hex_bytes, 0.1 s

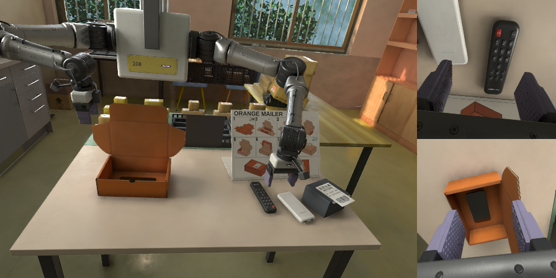R -386 368 826, -1 100 10, -6 -10 99, 60. L 306 525 743, 0 100 0, -99 0 -14, 79. Base. Camera 1436, 4 45 89, 100 -9 0

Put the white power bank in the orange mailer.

8008008008008008005C885671483280180172D291800800800
